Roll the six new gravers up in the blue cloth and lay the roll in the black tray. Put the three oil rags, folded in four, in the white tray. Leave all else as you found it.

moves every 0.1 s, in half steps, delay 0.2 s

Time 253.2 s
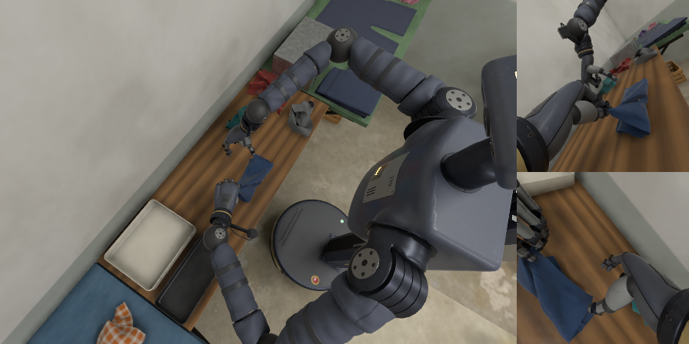C567 R496698348527594480406530516081t515500625i524596626m506595625r490540567l479539560e567615397 L492696313508584553487554417000t515453624i526448626m504454625r487453622l472451610e518661198

R493506483501504497500t500503500i500491500m500495500 L494500502500502500500
R495506483500504496500t500503500i500496500m500495500 L494500502502502499500
R496506480500506496500t500503500i500496500m500495500 L494502502502502499500
R496510480500506496500t500503500i500496500m500495500 L494502502500502500500
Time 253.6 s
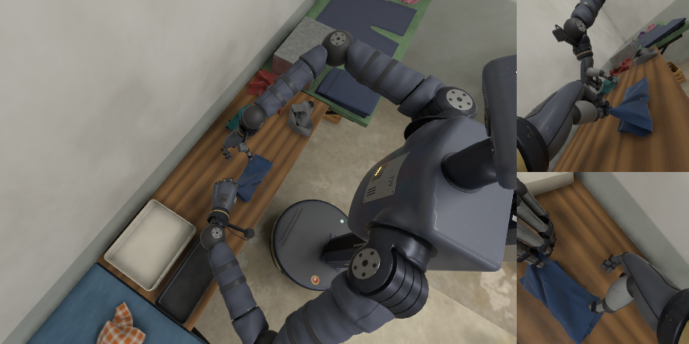C567 R494699344529593479408533520069t515504625i524588626m506588625r490540567l479539560e563615393 L490696313509584554486555418000t515453624i526448626m504454625r487453622l472451610e517662200

R496514480500506496500t500508500m500495500 L494500502500502500500
R499520477500506496500t500503500i500496500m500495500 L494500502
R499522477502508495500t500503500i500496500m500495500 L494500502
R499520477501508493500t500503500i500496500m500496500 L496500502500502500500
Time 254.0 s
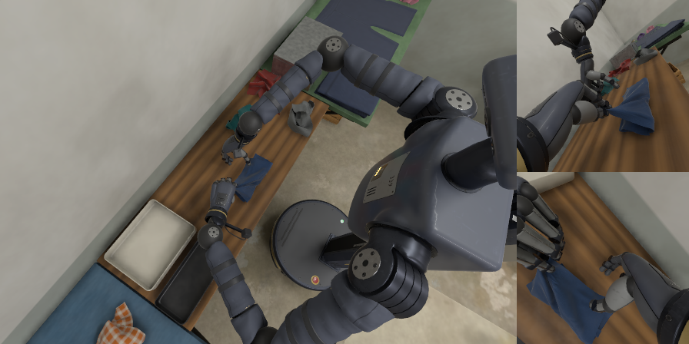C567 R494701339531592478410536524058t515510625i523583626m506582625r490540567l479539560e560618389 L489696314510583554485555418000t515453624i526448626m504454625r487453622l472451610e517662201

R499518478500506496500i500495500m500495500 L498500501
R500516485501504497500t500504500i500495500m500497500 L498500501
R501510491501502497500t500504500
R500504496t500504500 L500500500502500499500
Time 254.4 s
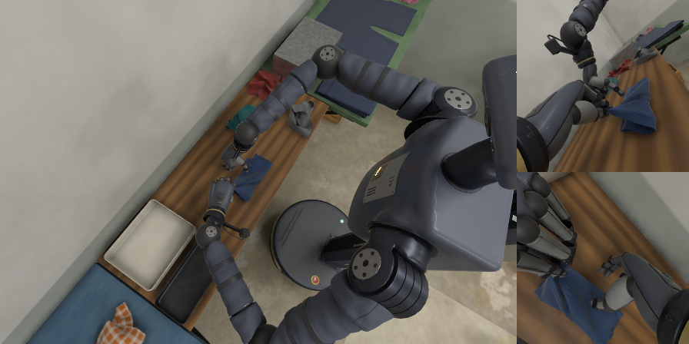C567 R494706334534591477413540529050t515513625i523578626m506576625r490540567l479539560e557620384 L488696314511583554484555418000t515453624i526448626m504454625r487453622l472451610e516663202

Rt500502500i500498500m500499500r500500499
Rt500506499i500496499m500496499r500500498l500500498
Rt500502500i500500499m500500499r500500499l500500499
R500500500i500501500m500501500
